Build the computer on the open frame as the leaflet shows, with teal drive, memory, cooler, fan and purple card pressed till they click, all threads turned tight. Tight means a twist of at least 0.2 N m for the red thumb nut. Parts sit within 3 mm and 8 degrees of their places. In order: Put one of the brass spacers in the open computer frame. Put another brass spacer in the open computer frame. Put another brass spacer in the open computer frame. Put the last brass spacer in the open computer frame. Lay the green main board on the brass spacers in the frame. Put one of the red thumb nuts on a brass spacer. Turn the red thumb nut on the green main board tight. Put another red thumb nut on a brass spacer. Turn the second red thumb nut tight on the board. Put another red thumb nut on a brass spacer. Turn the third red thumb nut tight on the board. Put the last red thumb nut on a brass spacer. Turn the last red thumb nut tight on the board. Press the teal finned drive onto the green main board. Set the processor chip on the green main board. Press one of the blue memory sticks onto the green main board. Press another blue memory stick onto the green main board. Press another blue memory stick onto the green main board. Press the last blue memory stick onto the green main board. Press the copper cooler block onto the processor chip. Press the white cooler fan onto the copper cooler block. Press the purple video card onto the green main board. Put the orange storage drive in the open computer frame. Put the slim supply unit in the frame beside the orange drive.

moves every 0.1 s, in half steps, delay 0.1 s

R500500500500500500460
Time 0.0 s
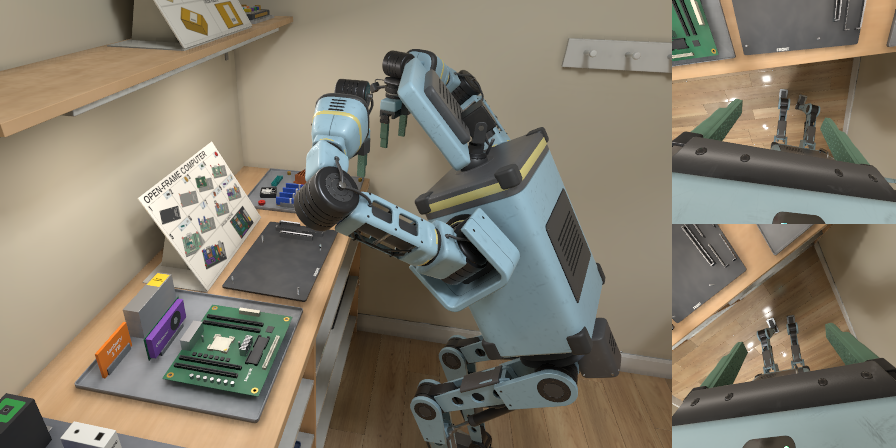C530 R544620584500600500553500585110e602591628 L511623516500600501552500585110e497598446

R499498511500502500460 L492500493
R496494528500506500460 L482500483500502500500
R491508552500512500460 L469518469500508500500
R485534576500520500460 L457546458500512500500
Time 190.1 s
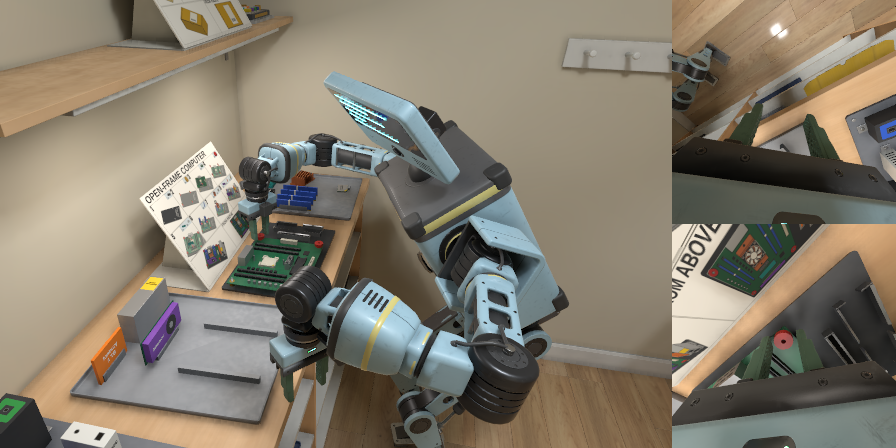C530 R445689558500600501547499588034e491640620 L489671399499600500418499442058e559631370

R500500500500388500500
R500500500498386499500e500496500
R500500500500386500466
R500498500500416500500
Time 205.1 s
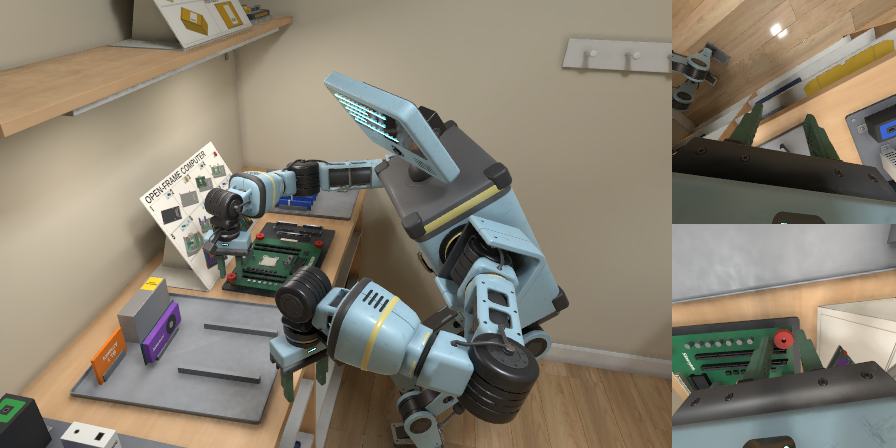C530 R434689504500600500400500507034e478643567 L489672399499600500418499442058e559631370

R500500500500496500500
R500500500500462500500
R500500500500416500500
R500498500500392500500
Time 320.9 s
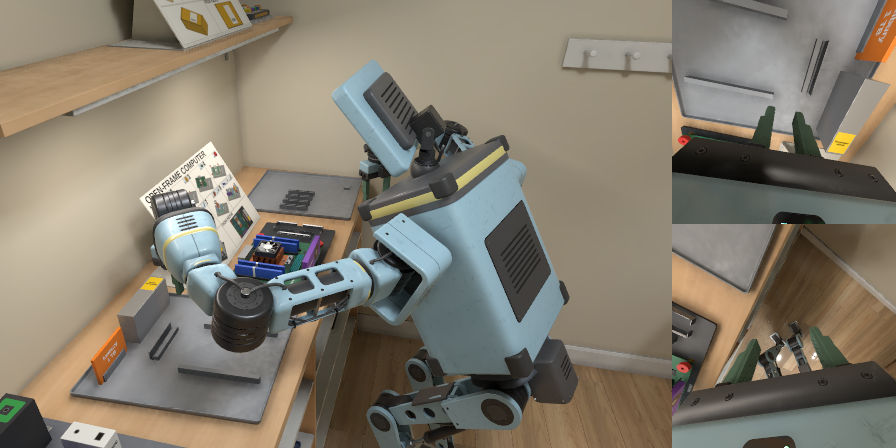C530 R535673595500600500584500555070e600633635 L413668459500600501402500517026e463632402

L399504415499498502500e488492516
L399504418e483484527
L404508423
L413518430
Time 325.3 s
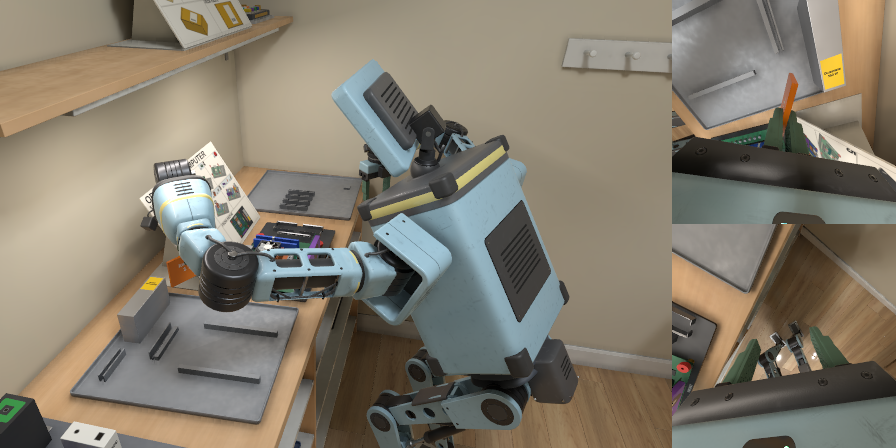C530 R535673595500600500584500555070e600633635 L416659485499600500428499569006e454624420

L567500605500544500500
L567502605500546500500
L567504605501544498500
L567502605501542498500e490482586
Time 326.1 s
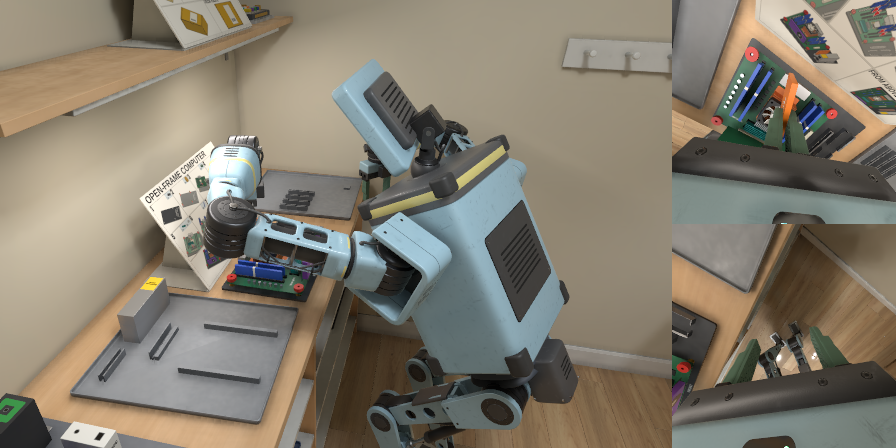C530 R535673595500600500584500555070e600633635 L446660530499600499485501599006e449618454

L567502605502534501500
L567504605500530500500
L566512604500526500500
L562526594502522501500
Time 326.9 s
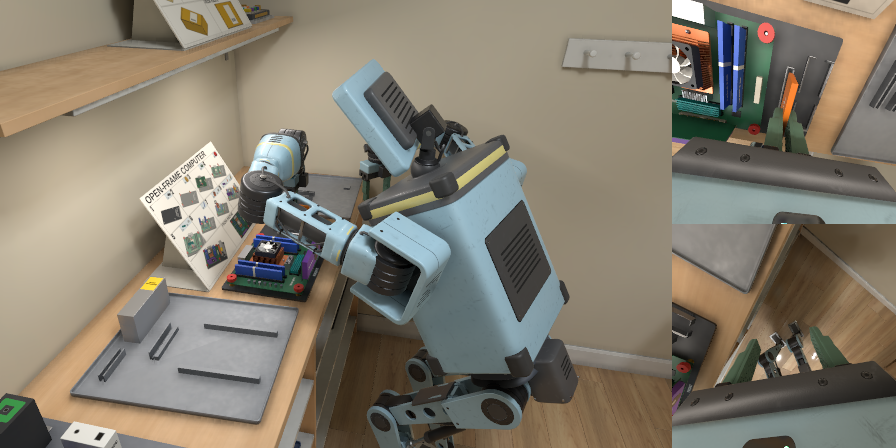C530 R535673595500600500584500555070e600633635 L471671567499600500521500598006e459621491

L501518498e497504496
L501504498e499498497
Le499500497
hold
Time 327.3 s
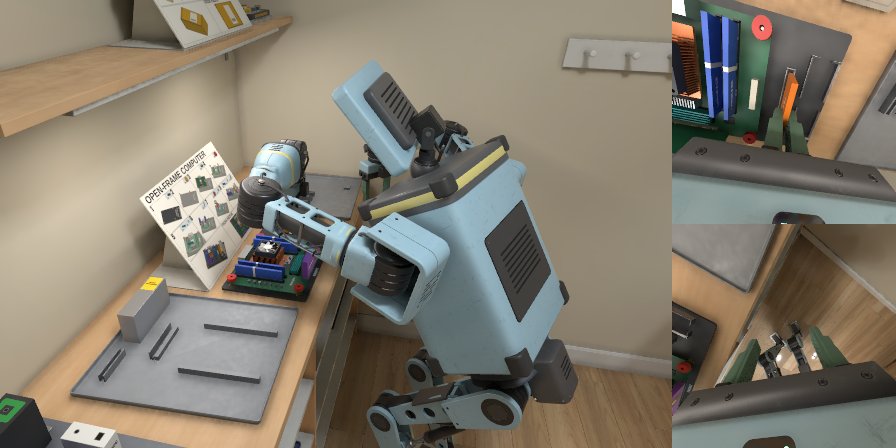C530 R535673595500600500584500555070e600633635 L471676567499600500521500598006e458623490

hold
L497500501501500498500
L496504500
L496506500
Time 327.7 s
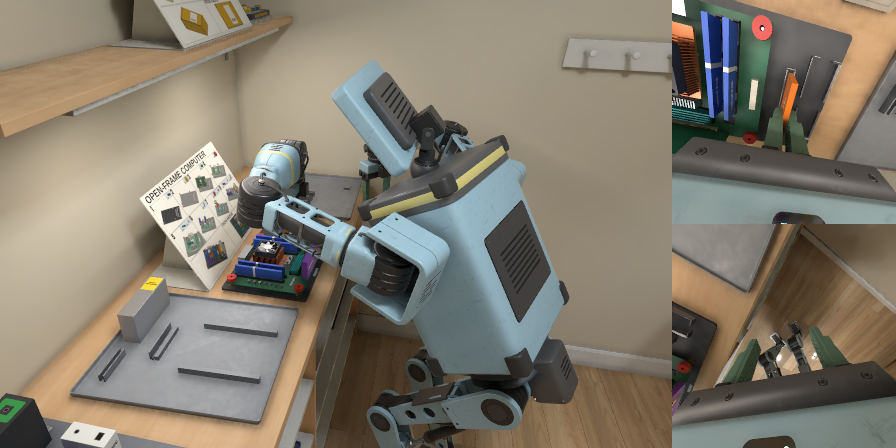C530 R535673595500600500584500555070e600633635 L471676567500600500521500598006e458624490

L500508500
L500510500500498500500
L500514500
L500514500500500500500
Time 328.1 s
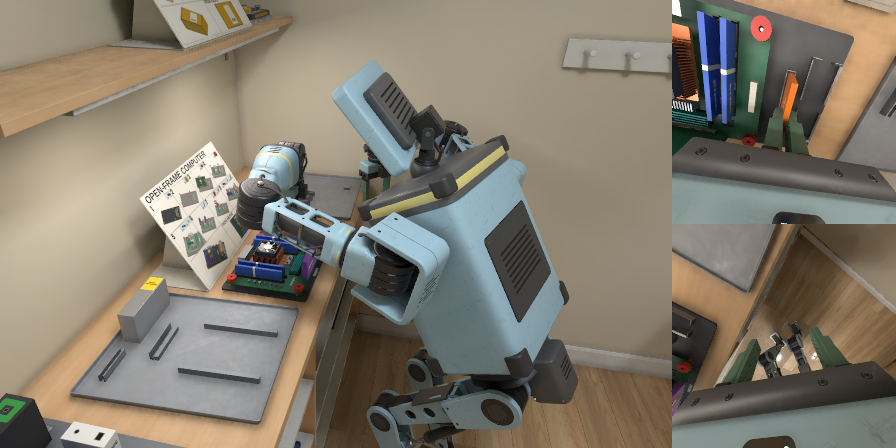C530 R535673595500600500584500555070e600633635 L470678567500600501520499598006e457625490

L500514500
L500512500
L500508500
L500504500
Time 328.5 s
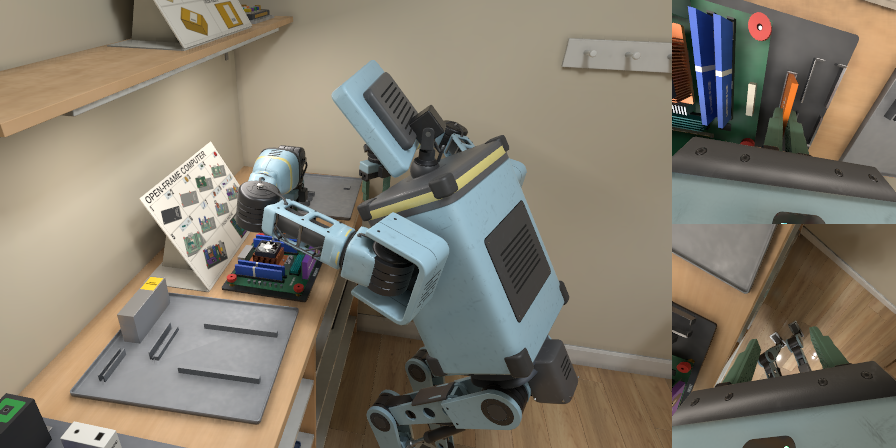C530 R535673595500600500584500555070e600633635 L470681567500600501520499598006e457626490

hold
hold
L500502500500500500511
hold
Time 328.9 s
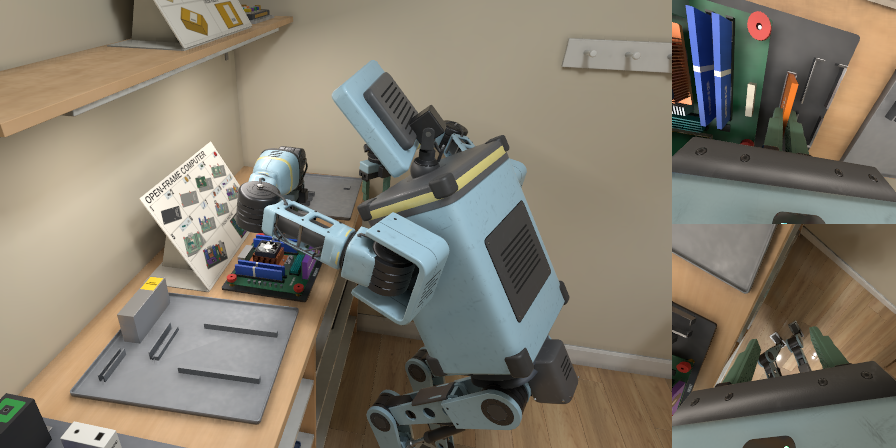C530 R535673595500600500584500555070e600633635 L470682567500600501520499598006e457626490

hold
hold
L500486500
L500462500
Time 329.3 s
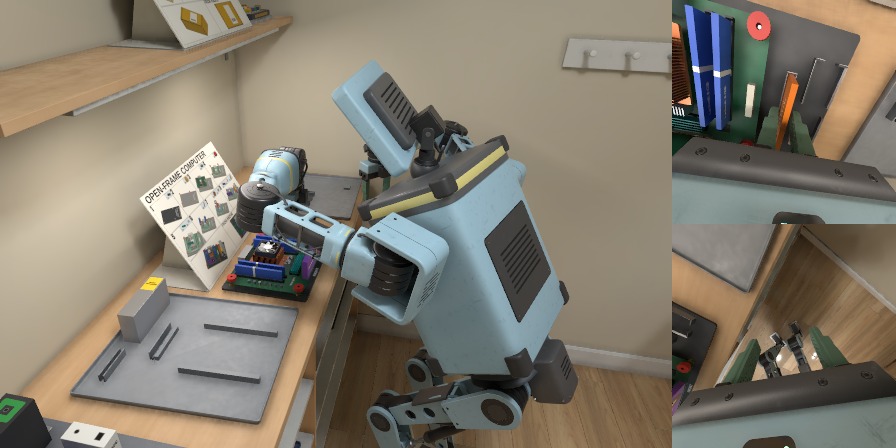C530 R535673595500600500584500555070e600633635 L470682567500600501520499598017e457626490

L500434500
L500408500
L485404482500492500500
L459422451498480499500
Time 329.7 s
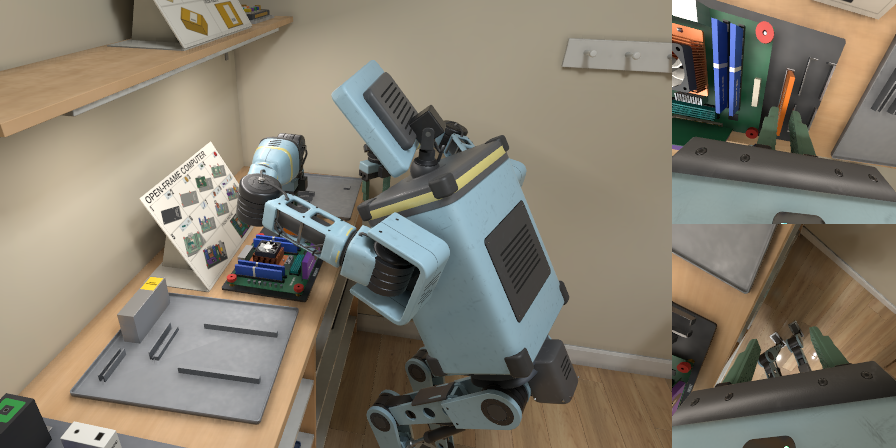C530 R535673595500600500584500555070e600633635 L470669567500600501520499598017e458620490

L434452421498470499500e476474424
L423476408500464500500e471484408
L422486403500458500540
L423490404500454500540
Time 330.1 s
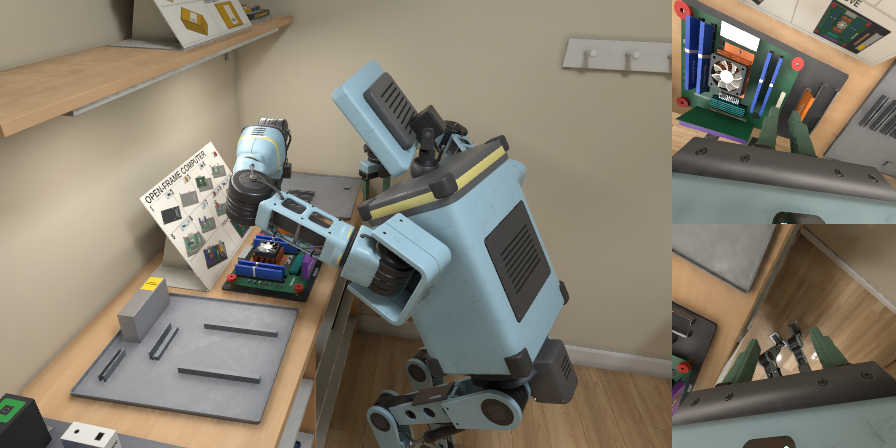C530 R535673595500600500584500555070e600633635 L458657552500600501500499600017e454614476

L422492403500450500540
L421492405498448499500
L421490405498446499500e497502420
L421490405500444500500e501498425
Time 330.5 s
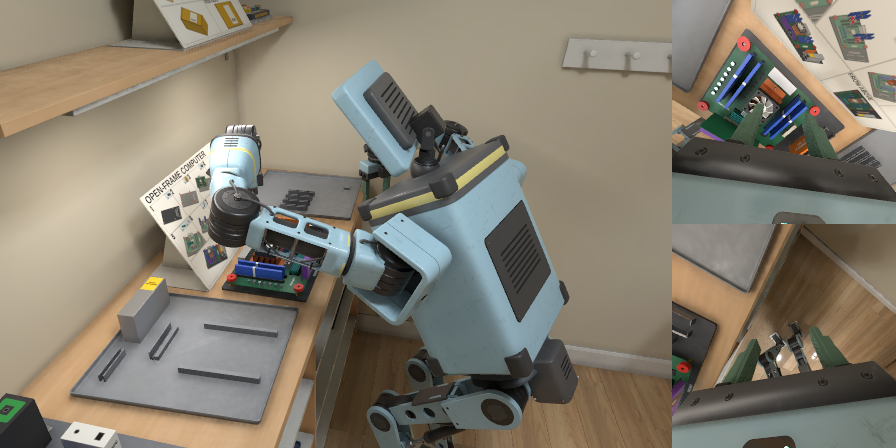C530 R535673595500600500584500555070e600633635 L440655532500600501464499593059e450616456

L421490405500444500500
L422492403497444501500
L421492405497444501500
L421490405500446500500
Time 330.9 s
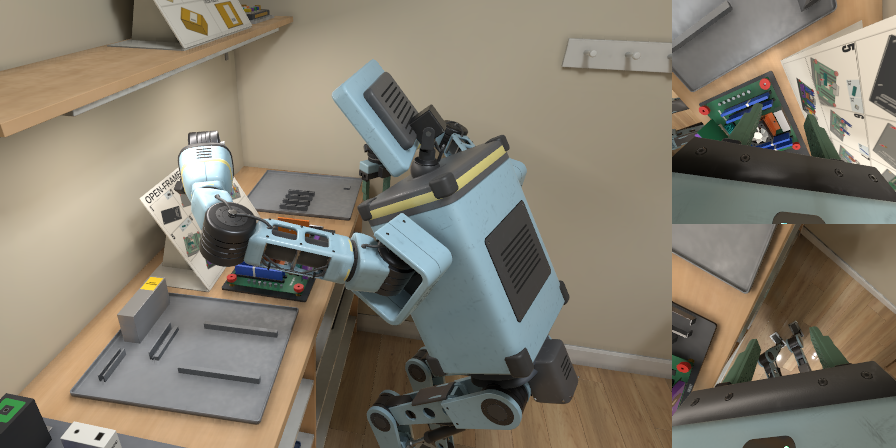C530 R535673595500600500584500555070e600633635 L423653511500600501429500571059e450617441

L421490405500450500500e509502459
L423492404499454502500e506500469
L422494406499458502500e506498478
L421496405499462502500
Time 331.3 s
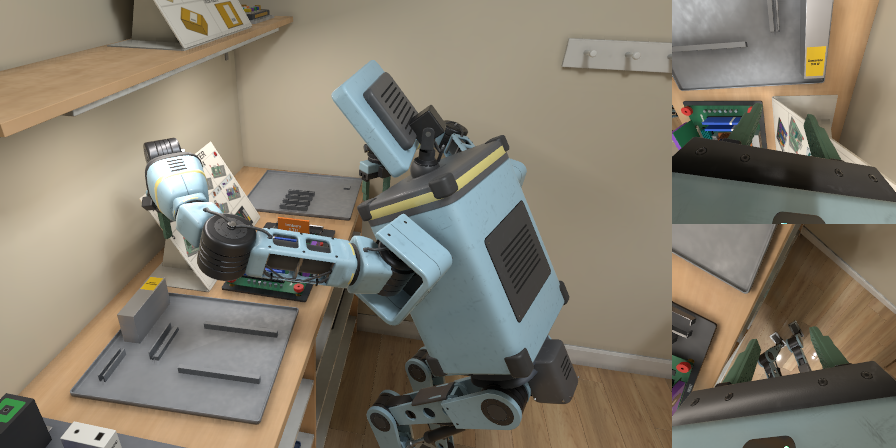C530 R535673595500600500584500555070e600633635 L406651491500600501408500539059e452618432

L429516414497470501500
L445550435498482499500
L464580459499490502500
L485592482
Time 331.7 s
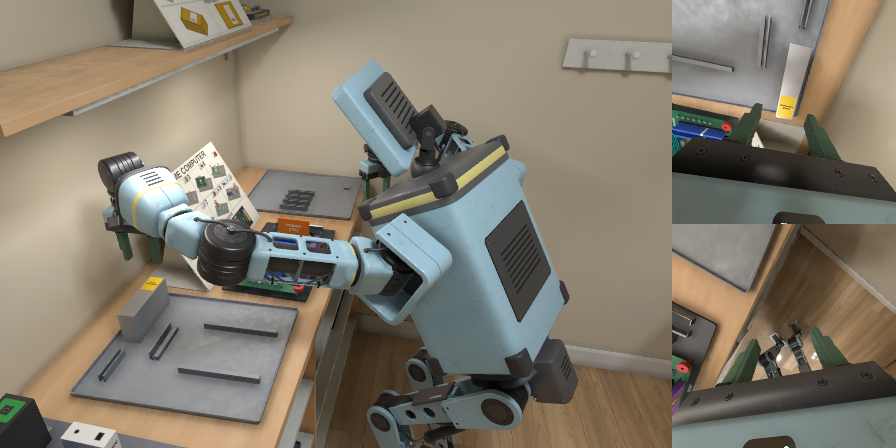C530 R535673595500600500584500555070e600633635 L389657472501600501401501516059e451622429

L497580496
L502554501
L501528503
L499512502
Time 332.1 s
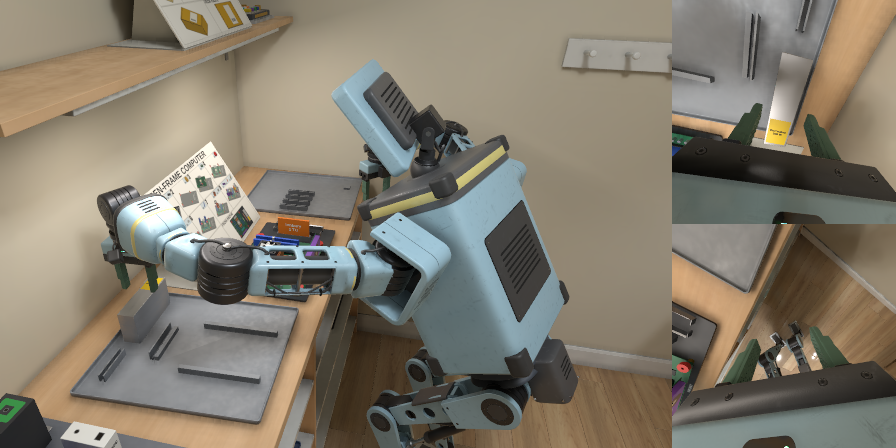C530 R535673595500600500584500555070e600633635 L388671471500600500401499515059e451627426

hold
hold
hold
L501514498
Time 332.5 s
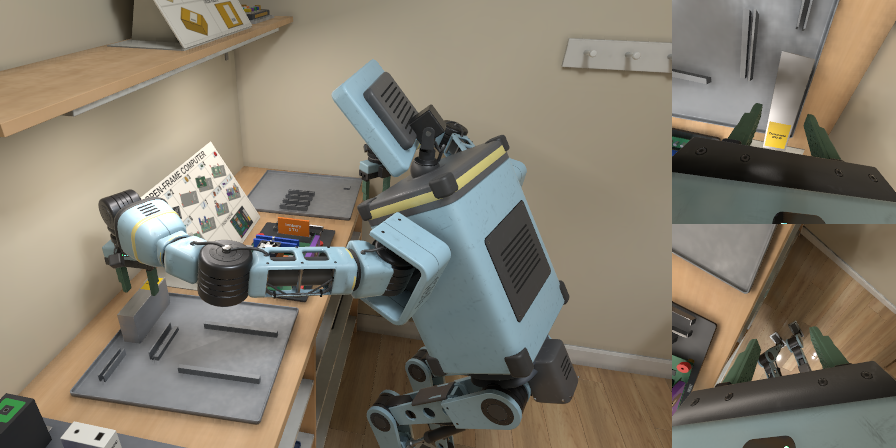C530 R535673595500600500584500555070e600633635 L388673471499600500401499516059e451627426

L501530498500502500500
L501538498
L502534501
L502522501
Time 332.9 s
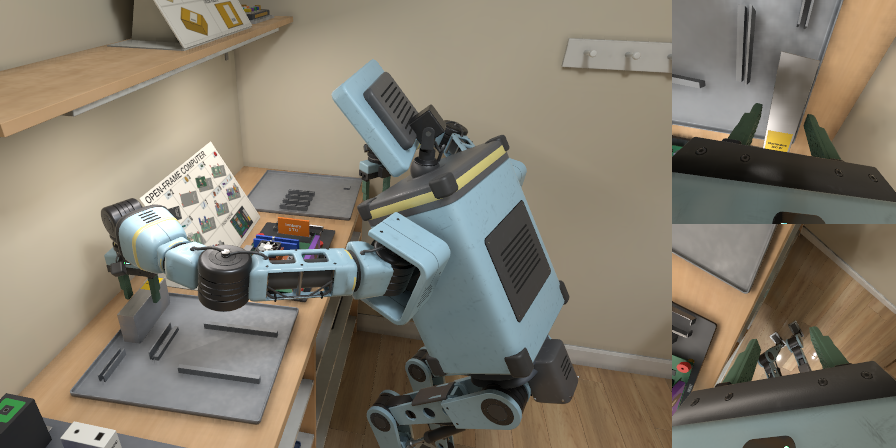C530 R535673595500600500584500555070e600633635 L388679471499600500401499516059e451629425

L500512500
hold
hold
L500500500500500500460
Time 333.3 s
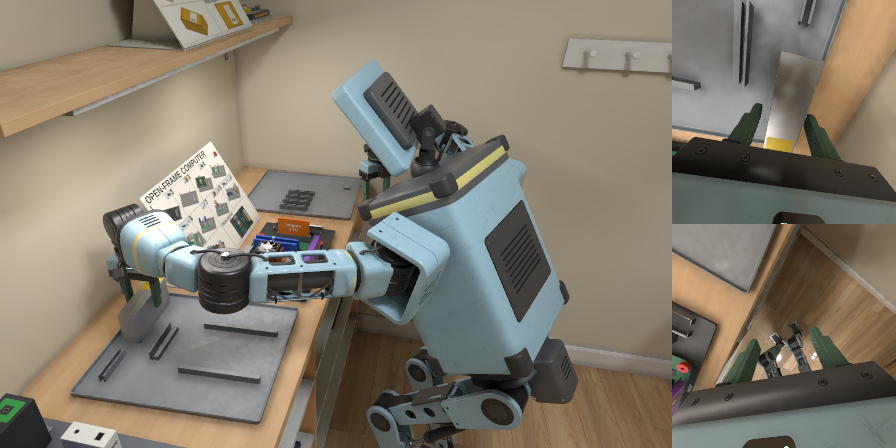C530 R535673595500600500584500555070e600633635 L388681471499600500401499516059e451631425

L500500500500500500460
L500500500500500500460
L500500500501500498490
L500500500500500500490
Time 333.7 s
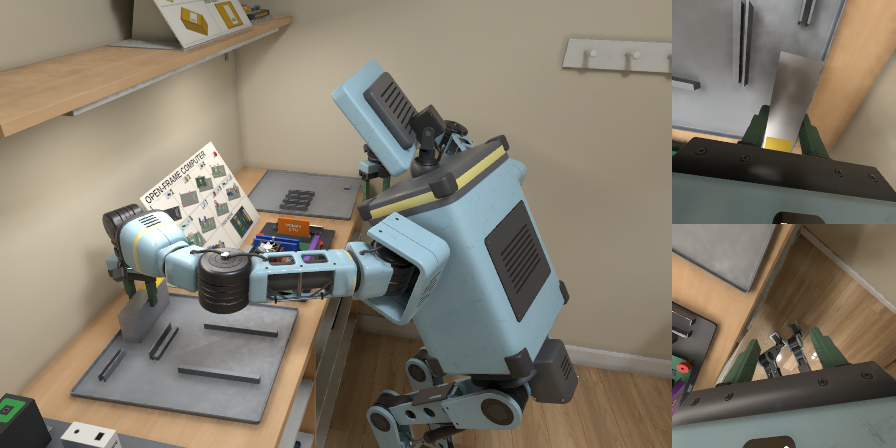C530 R535673595500600500584500555070e600633635 L388681471500600500401500516040e451631425

L500500500500500500490
hold
hold
hold
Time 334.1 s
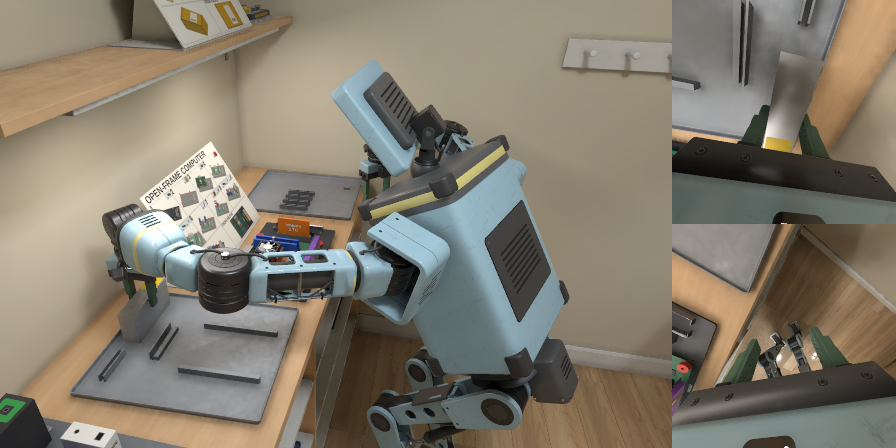C530 R535673595500600500584500555070e600633635 L388681471500600500401500516040e451631425

hold
L500476500
L500448500
L501410503e504462509
L503382504e504452518
L501368503e502448529
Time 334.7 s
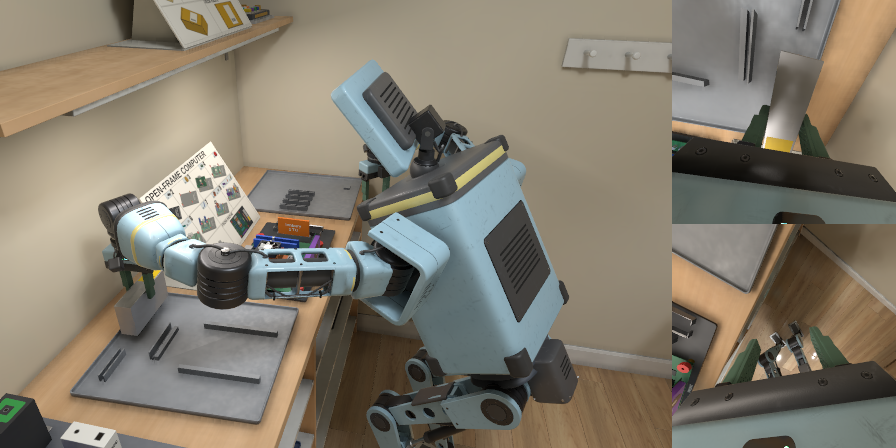C530 R535673595501600500584500555070e600633635 L388672470500600500401500516040e451627426

L508376507500502500500e504450530
L543412526500512500500e512466500
L583450549502522501500e516484468
L605480557500530500500e513502461
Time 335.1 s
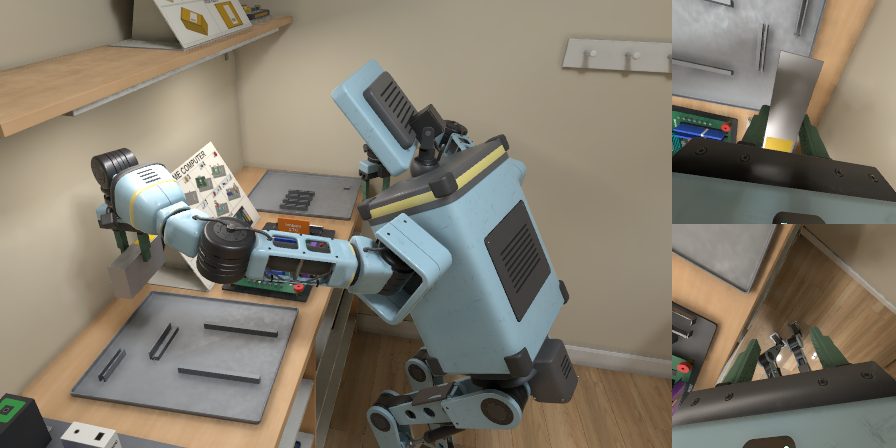C530 R535673595501600500584500555070e600633635 L394648474500600500403500522040e453617428

L610494562500534500500e510502471
L608504565500538500500e504504484
L606504569501540498500e501500498
L603504574501544498500e498494512
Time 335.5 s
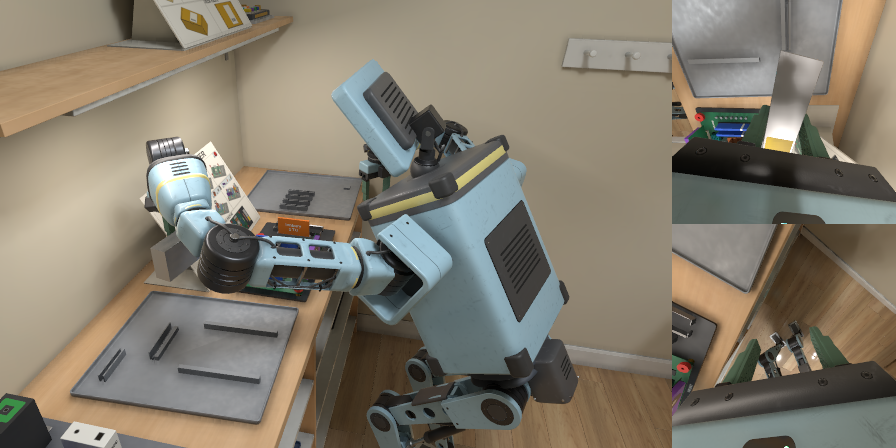C530 R535673595501600500584500555070e600633635 L415647486499600500410499543040e454618424

L603504579500546500500e494488527
L598504583500548500500e491486541
L593506587501550498500e488484558
L588506593501550498500e488482569
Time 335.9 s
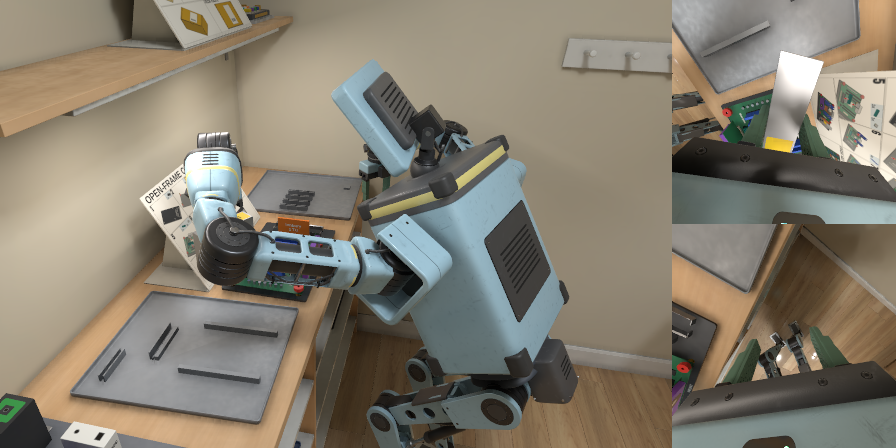C530 R535673595500600500584500555070e600633635 L436649501499600500429499570040e453616429

L582506599500550500500e490482584
L574506604500550500500e493484595
L565506608500548500500e497490604
L554504611501546498500e504490610
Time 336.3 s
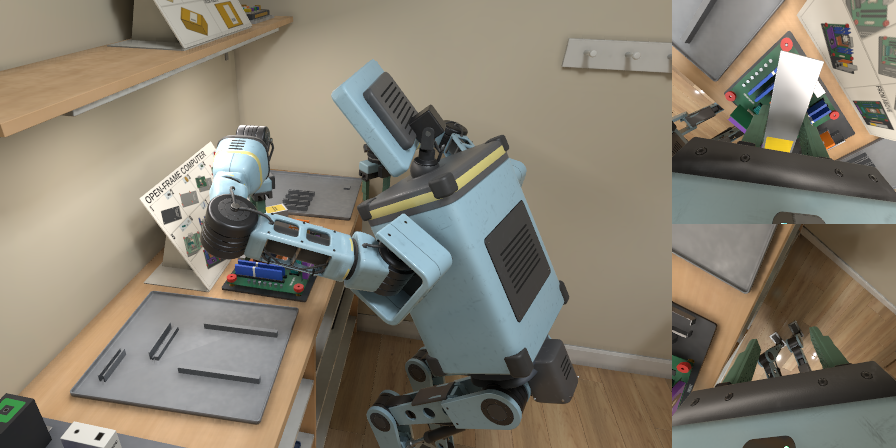C530 R535673595501600500584500555070e600633635 L454651522499600500460500592040e451612446

L546504618501546498500e511496614
L538506620500542500500e521498617
L533506620502540501500e530500618
L531506621502536501500e539506618
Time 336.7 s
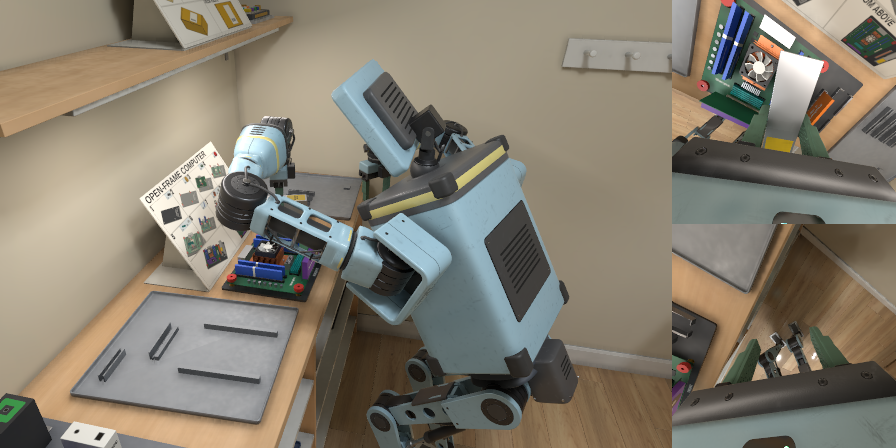C530 R535673595501600500584500555070e600633635 L464653546500600500492500600040e454611471

L529508620502532501500e547512616
L528526612500526500500e552520607
L524546596500518500500e548528589
L513568558500510500500e524538550
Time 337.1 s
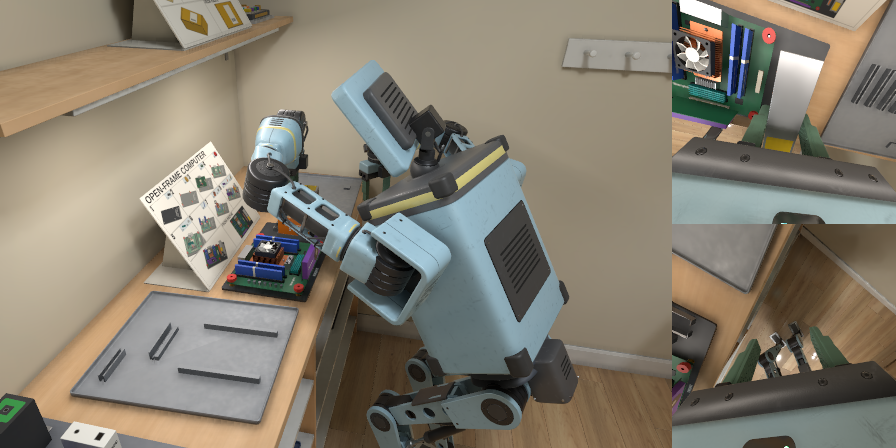C530 R535673595500600500584500555070e600633635 L471657572500600500517500599040e464614496

L504576518e498540512
L497564498e488532493
L497538496e492516493
L500516500e497506496
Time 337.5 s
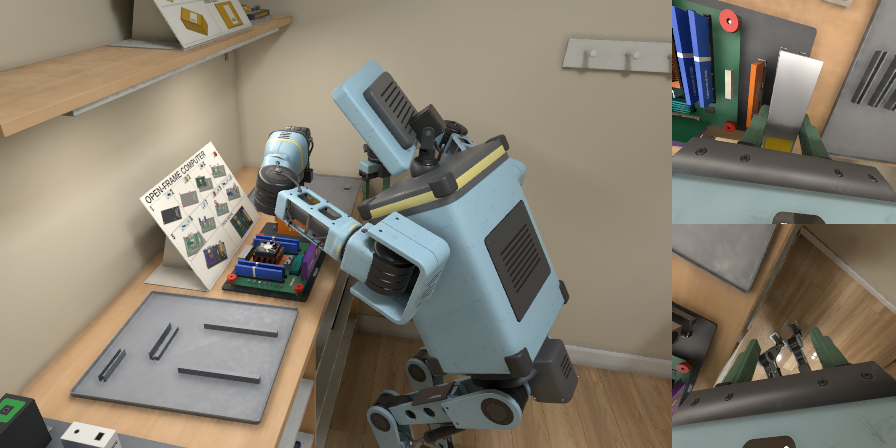C530 R535673595501600500584500555070e600633635 L473673579500600500521500598040e466623502

Le499500497
hold
hold
L498496499
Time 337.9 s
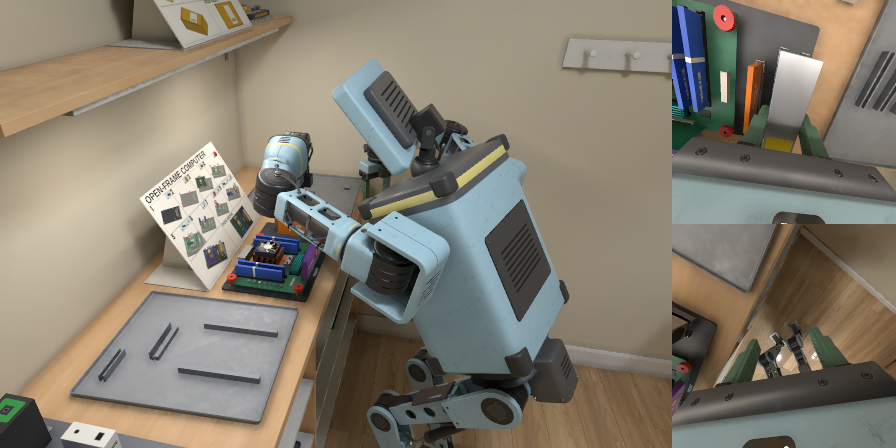C530 R535673595500600500584500555070e600633635 L473675579500600500521500598040e466623502

L497498498502500501500
L497502496
L499504497
L500504500
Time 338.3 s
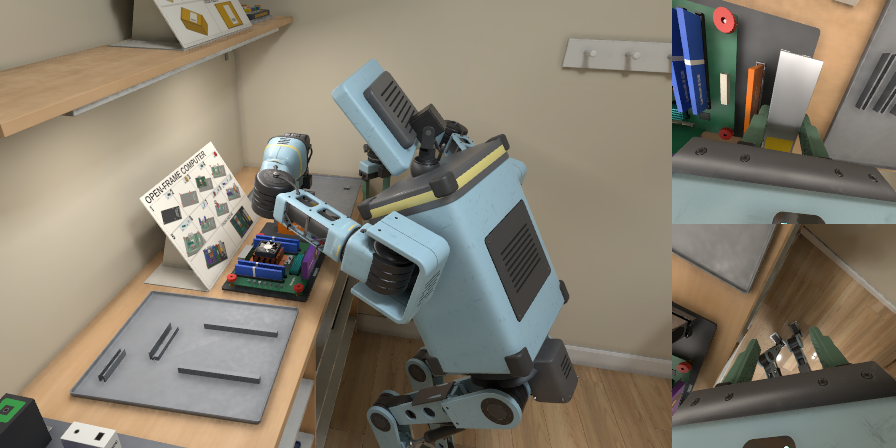C530 R535673595500600500584500555070e600633635 L473676579499600501521499598040e465624501

L502506501
L503508499
L501512498
L498506499
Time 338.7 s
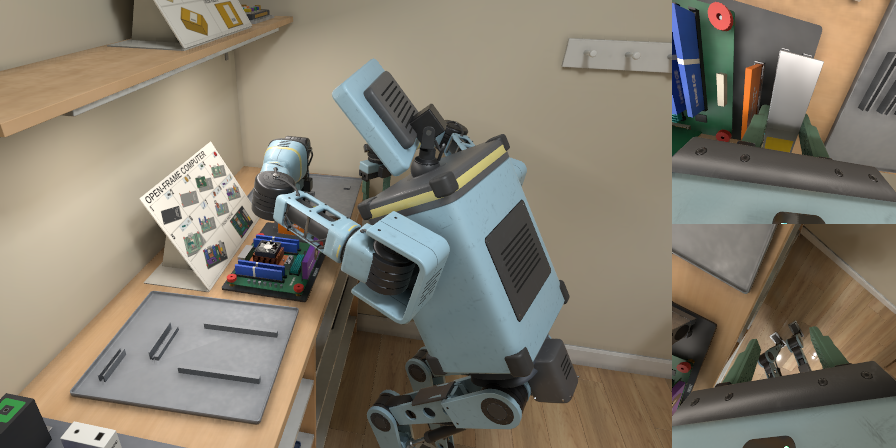C530 R535673595500600500584500555070e600633635 L473679579499600501521499598040e465625501

L500502500
hold
hold
L500502500500500500510
hold
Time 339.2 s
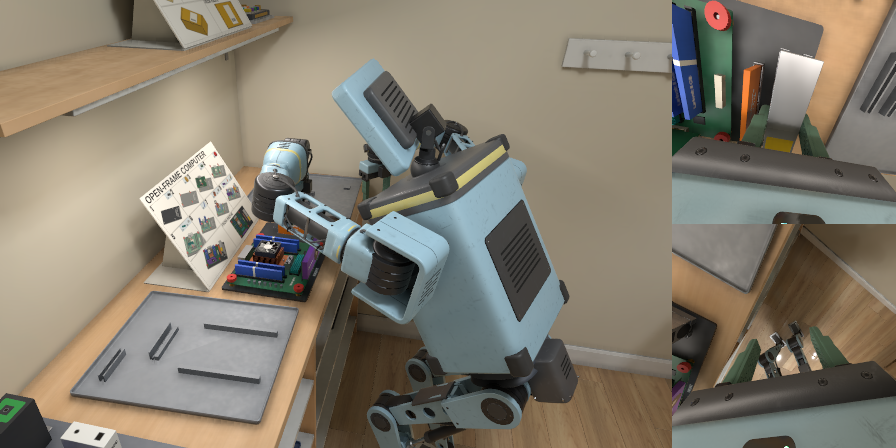C530 R535673595500600500584500555070e600633635 L473679579500600501521500598040e465626502

hold
hold
L500490500
L501472498
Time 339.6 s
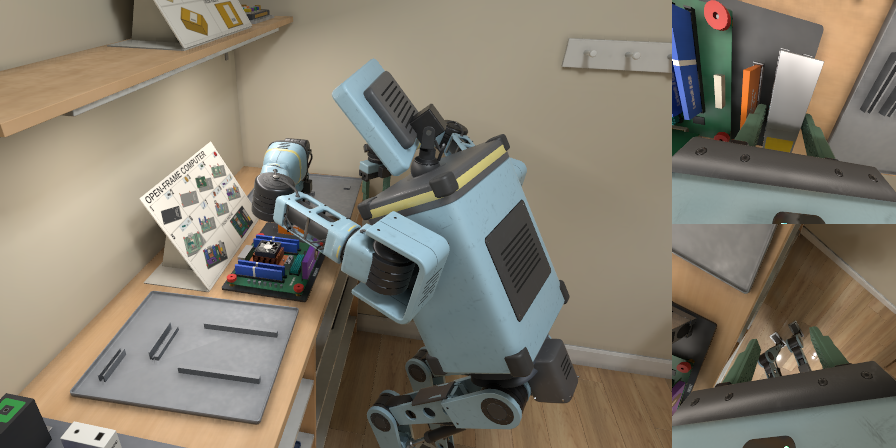C530 R535673595500600500584500555070e600633635 L473680579500600501521500598050e465626502

L505448496
L511426488
L521414475
L532412463
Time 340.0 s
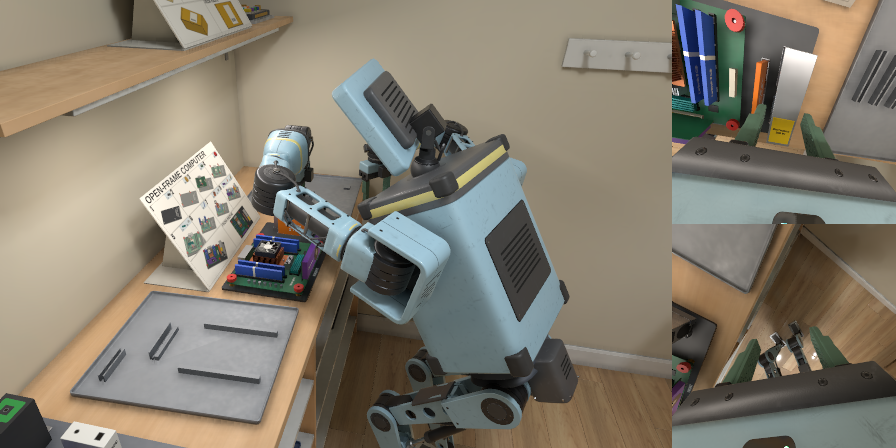C530 R535673595500600500584500555070e600633635 L475667577500600501521499598050e465620501

L535432462
L528464470
L517488482e498486487
L507498492
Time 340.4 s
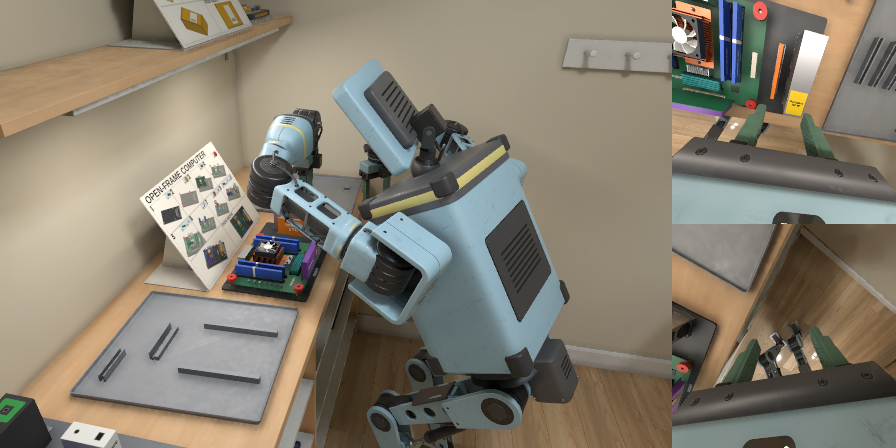C530 R535673595500600500584500555070e600633635 L481655570499600501521499598050e464613495

hold
hold
hold
hold
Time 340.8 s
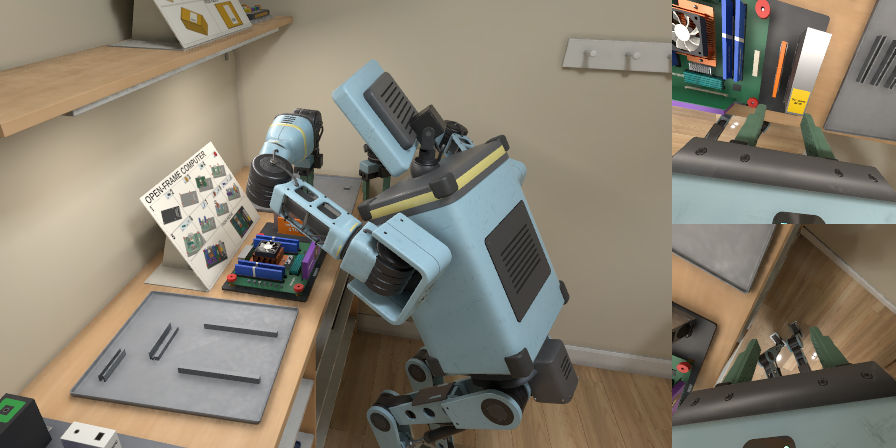C530 R535673595500600500584500555070e600633635 L481655569500600501521499598050e464612494

hold
hold
hold
hold
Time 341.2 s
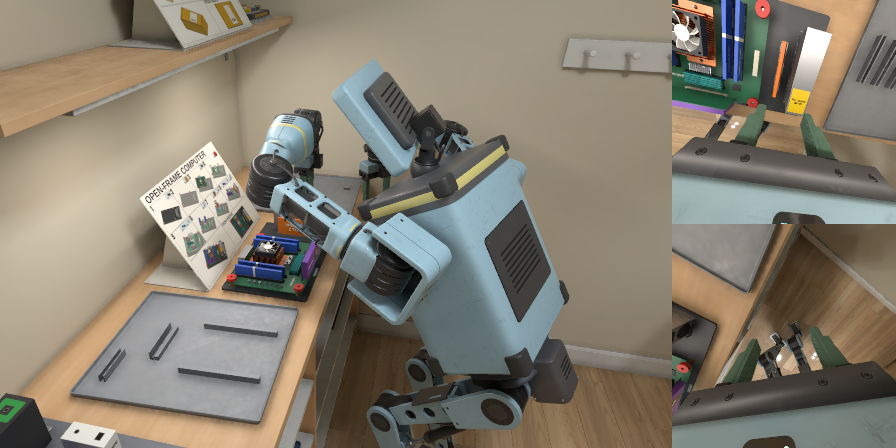C530 R535673595500600500584500555070e600633635 L481655569500600501521500598050e464612494

hold
hold
hold
hold
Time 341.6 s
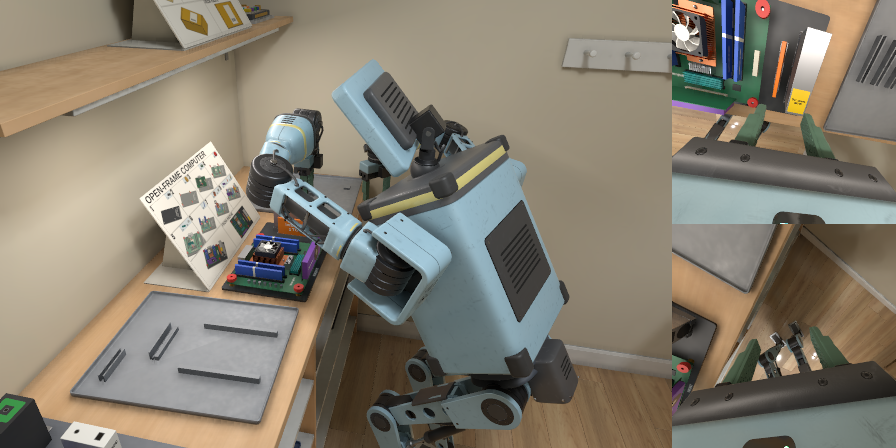C530 R535673595500600500584500555070e600633635 L481655569500600501521500598050e464612494

done
